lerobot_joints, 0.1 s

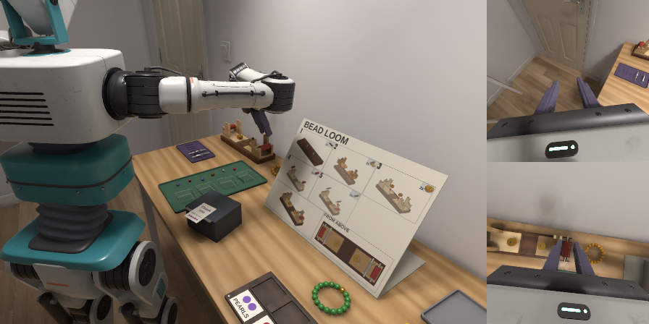R joints 75 66 -79 98 -121 85 81, 527 -463 129, 28 -32 -91, -75 -66 0, 29. L joints 120 72 -103 127 -106 65 49, 516 262 314, 69 -14 -71, -20 -98 0, 46. Torso joints 399. Camera -578 -553 586, 87 14 -47, 15 -99 -2
{"right_j1.pos": 75.4, "right_j2.pos": 66.5, "right_j3.pos": -78.5, "right_j4.pos": 97.8, "right_j5.pos": -120.6, "right_j6.pos": 84.7, "right_j7.pos": 81.0, "right_grip.pos": 23, "left_j1.pos": 119.7, "left_j2.pos": 72.1, "left_j3.pos": -103.1, "left_j4.pos": 127.1, "left_j5.pos": -106.0, "left_j6.pos": 64.9, "left_j7.pos": 49.2, "left_grip.pos": 36, "t1.pos": 399.4}

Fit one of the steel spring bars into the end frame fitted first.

{"right_j1.pos": 75.7, "right_j2.pos": 66.4, "right_j3.pos": -78.4, "right_j4.pos": 99.8, "right_j5.pos": -121.6, "right_j6.pos": 85.8, "right_j7.pos": 82.8, "right_grip.pos": 23, "left_j1.pos": 119.7, "left_j2.pos": 72.1, "left_j3.pos": -103.1, "left_j4.pos": 127.1, "left_j5.pos": -106.0, "left_j6.pos": 64.9, "left_j7.pos": 49.2, "left_grip.pos": 36, "t1.pos": 399.4}
